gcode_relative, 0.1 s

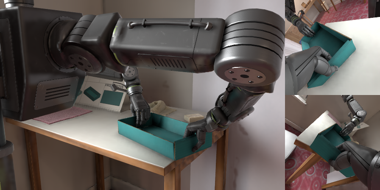R 363 -329 762, 6 16 -99, 33 93 17, 3, tips 13 37 101, 19 53 104, 3 53 104, -10 53 102, -23 55 92. L 474 -46 765, 6 12 -99, 47 87 14, 3, tips 15 -30 104, 16 -46 103, 5 -46 102, -10 -44 101, -23 -47 91. Base. Camera -332 -597 1082, 82 53 -20, 54 -84 -1

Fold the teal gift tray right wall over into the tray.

T1 G91 G1 X0.0 Y0.0 Z0.0 A0.0 B0.0 C0.0 S0.3
T1 M100 (little) 1.0 -1.0 0.1
T2 G91 G1 X0.1 Y0.0 Z0.9 A0.0 B0.0 C0.0 S0.0
